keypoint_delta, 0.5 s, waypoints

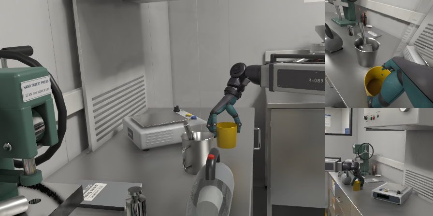R 206 370 1196, 15 91 -39, -99 14 -7, 69, tips 15 5 122, 21 91 122, 4 88 123, -12 85 120, -28 86 105. Camera 1315, -1 22 98, 100 6 0

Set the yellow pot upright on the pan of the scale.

R492480523482502493511499504t502528496i500485501m500494499r500498500
